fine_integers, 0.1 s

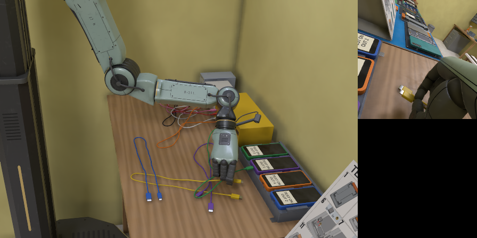R 527 -293 32, 7 -11 -99, -40 -91 7, 0, tips 23 47 129, 25 64 131, 8 53 78, -13 49 70. Base. Camera 127 -1262 830, 20 85 -49, 98 -20 5
52671,-29304,3181,29796,-6181,1429,0,2250,4726,12865,2496,6408,13053,798,5253,7828,-1345,4930,7031,0,0,0

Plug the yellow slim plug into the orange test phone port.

52674,-29312,3569,29788,-6184,1405,0,2527,6678,11646,2896,4510,11849,795,5299,7730,-1346,5019,6823,-4,0,3
